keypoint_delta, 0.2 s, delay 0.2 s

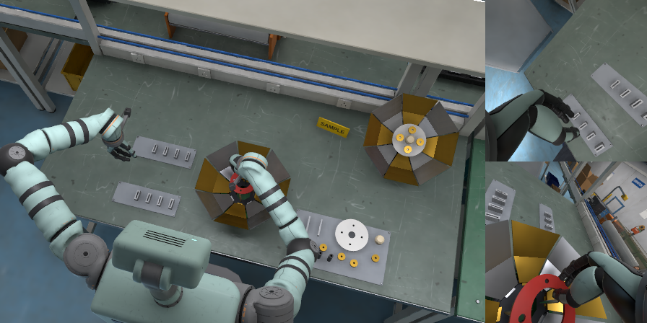R -38 1581 672, 6 99 -9, -49 11 87, 14, tips 13 25 104, 18 51 105, 3 51 105. L -385 1502 699, 57 80 -17, 81 -59 -7, 16, tips 13 -25 105, 20 -54 105, 6 -54 106. Base. Camera 1718, -1 91 41, 100 1 0

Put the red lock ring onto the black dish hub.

R499515500492501513505498489t502513496i499489496m500496498 L501499499503498500496504501t500500500i500501500m500500500 B500500500
